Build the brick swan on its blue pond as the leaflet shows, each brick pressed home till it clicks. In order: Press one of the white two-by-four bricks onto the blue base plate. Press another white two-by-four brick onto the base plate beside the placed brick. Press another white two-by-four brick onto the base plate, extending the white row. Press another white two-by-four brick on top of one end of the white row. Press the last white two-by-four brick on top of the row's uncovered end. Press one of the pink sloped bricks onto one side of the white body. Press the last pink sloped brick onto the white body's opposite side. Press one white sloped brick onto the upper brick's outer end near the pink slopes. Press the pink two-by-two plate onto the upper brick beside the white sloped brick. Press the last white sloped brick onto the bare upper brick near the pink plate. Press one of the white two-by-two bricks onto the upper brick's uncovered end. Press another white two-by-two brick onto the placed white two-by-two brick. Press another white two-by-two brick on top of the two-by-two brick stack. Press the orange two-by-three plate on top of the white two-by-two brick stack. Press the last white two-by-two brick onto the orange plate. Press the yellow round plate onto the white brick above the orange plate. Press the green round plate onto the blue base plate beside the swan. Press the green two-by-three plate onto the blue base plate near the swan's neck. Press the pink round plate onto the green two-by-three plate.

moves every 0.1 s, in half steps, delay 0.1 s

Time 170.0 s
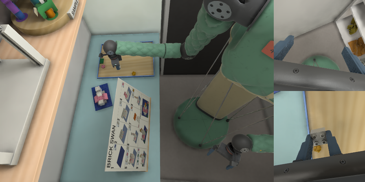C565 R440739406500600500481500598030e564713415 L593768250468586461422500563110e734696267

R426486415500494500500
R423486414501494502500
R423486414501494502500
R427490417e418498451
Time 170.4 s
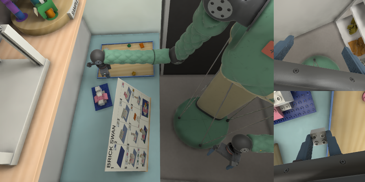C565 R424736388500600501477499597030e545714408 L593768250468586461422500563110e734696267

R430490420500496500500e421496447
R437494428498494501500
R446500440
R468512463
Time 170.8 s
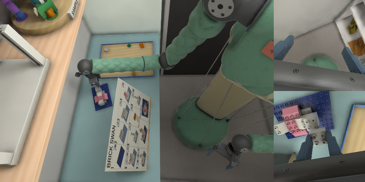C565 R409734372500600500474500596030e528713398 L593768250468586461422500563110e734696267

R487518484
R498514494500498500500
hold
hold
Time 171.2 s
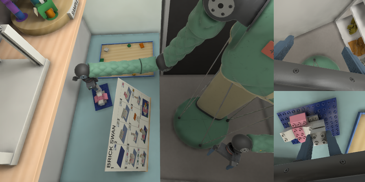C565 R406737368501600500473500596030e524712395 L593768250468586461422500563110e734696267

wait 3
R505500502
hold
R503500503
hold
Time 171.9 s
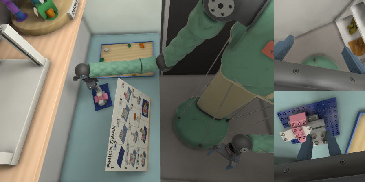C565 R406737368500600500473500596030e524713395 L593768250468586461422500563110e734696267

hold
R503504501
R503508501
R503510501
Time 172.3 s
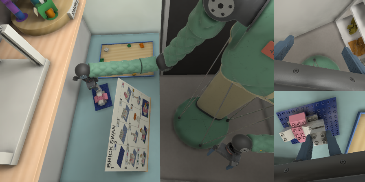C565 R406737368501600500473500596030e524712395 L593768250468586461422500563110e734696267

R501510502
R503512501
R502514499
R504518499
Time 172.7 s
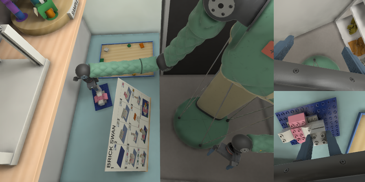C565 R406739369500600500473500596030e525713395 L593768250468586461422500563110e734696267

R504524499
R504530500
R504534500
hold
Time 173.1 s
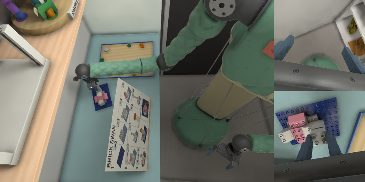C565 R406739368500600499473501596030e525712395 L594768250468586461422499563110e734696267

hold
R504524500
R503514501
R503508501
R503502501
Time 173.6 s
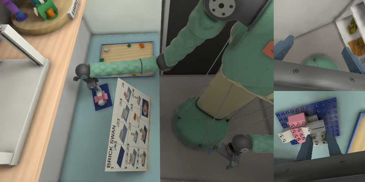C565 R406739368500600500473500596030e525713395 L593768250468586461422499563110e734696267

R503500501
hold
hold
R503492501
R503486501
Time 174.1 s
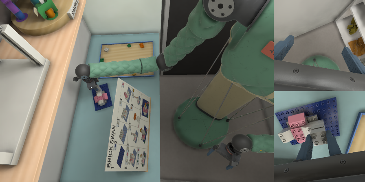C565 R406739368500600500473500596030e525713395 L593768250468586461422500563110e734696267

R503490501493500505500
R503498501486500508500
R503504503475500514500
R504506505472500515500
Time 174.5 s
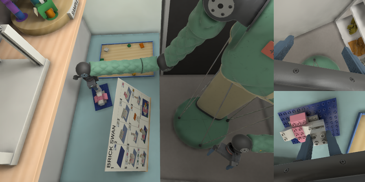C565 R406737369498600495473504596030e526713395 L593768250468586461422500563110e734696267

R504508505481500512500
R503506501
R499504496
R498504494
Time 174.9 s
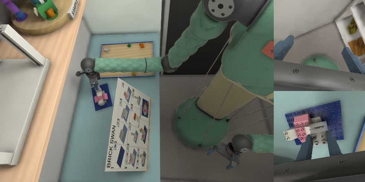C565 R406738369490598482472514595030e532715394 L593768250468586461422500563110e734696267

R499502496509500494500
R501504497520500490500
R499504498525500486500
R502506499523500487500
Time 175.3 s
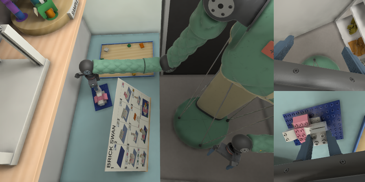C565 R406738368494599489472509596030e529714394 L593768250468586461422500563110e734696267

R503508501514500492500
R503512501
R504516500
R504522500
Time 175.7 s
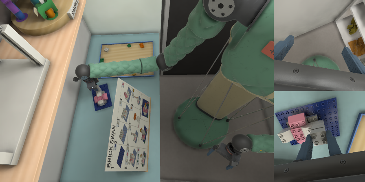C565 R406739368500600500473500596030e525712395 L593768250468586461422500563110e734696267

R504526500
R504530500
hold
hold
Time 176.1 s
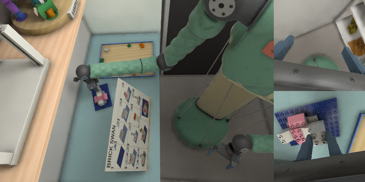C565 R406740368499600500473499596030e525712395 L593768250468586461422499563110e734696267

hold
R504516500
R503506501
R503500501
R503494501
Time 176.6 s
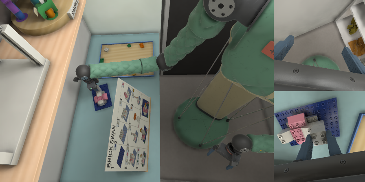C565 R406740368500600500473499596030e525713395 L593768250468586461422500563110e734696267

R503492501
hold
hold
hold
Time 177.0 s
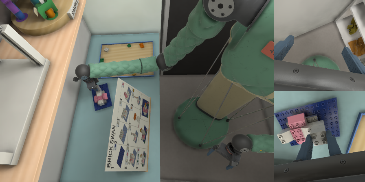C565 R406739368500600500473500596030e525713396 L593768250468586461422500563110e734696267

R503504501
R503508501500500500510
hold
R502502499
hold
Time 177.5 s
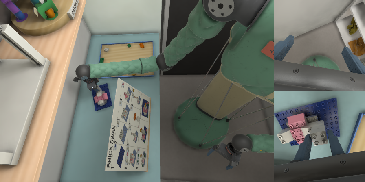C565 R406740368500600501473499596040e525713396 L593768250468586461422500563110e734696267

R502498499
R503484501
R504470505
R514464518500492500500
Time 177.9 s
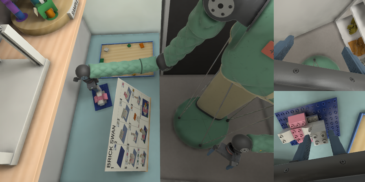C565 R406739368500600500473500596040e525712396 L593768250468586461422500563110e734696267

R529468536500484500500
R549480560500474500500
R562496576500466500495e559494578
R569506587500460500500
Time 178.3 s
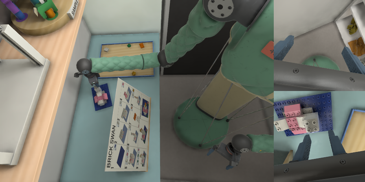C565 R411732375500600501463499593040e528712404 L593768250468586461422500563110e734696267

R568510585500460500500
R569510589499460498500
R568512585499462498500
R571512588500462500500
